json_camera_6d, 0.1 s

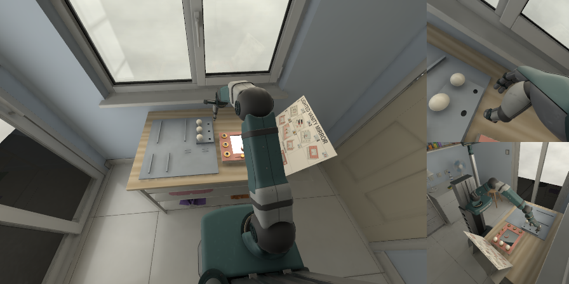R 9 -170 944, -17 71 68, 7 -68 73, 50, tips 15 14 124, 24 80 126, 7 79 125. Base. Head -5 52. Camera 1528, 0 -62 -79
{"arm": {"position": [0.009, -0.170, 0.944], "rotation": [-0.984, -0.166, -0.068, 0.065, -0.685, 0.726], "gripper": 0.050, "thumb": [0.015, 0.014, 0.124], "index": [0.024, 0.080, 0.126], "middle": [0.007, 0.079, 0.125]}, "base": [0.000, 0.000, 0.000], "head": [-0.090, 0.906]}

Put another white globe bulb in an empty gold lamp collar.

{"arm": {"position": [-0.055, -0.182, 0.956], "rotation": [-0.975, 0.146, -0.170, -0.221, -0.748, 0.626], "gripper": 0.050, "thumb": [0.015, 0.014, 0.124], "index": [0.024, 0.080, 0.126], "middle": [0.006, 0.080, 0.125]}, "base": [0.000, 0.000, 0.000], "head": [-0.090, 0.906]}
